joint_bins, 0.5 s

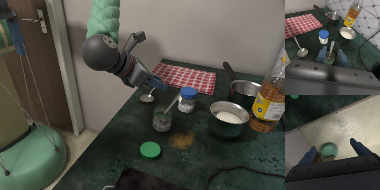R joints 100 52 -88 104 -82 98 -127, 769 -279 314, 0 0 -100, 0 -100 0, 110. L joints 97 7 -113 68 -126 96 -67, 1018 24 185, 50 66 -57, 78 -62 -4, 36. Torso joints 692. Camera 1224 -464 480, -40 74 -54, 87 49 3

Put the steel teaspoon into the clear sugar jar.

done
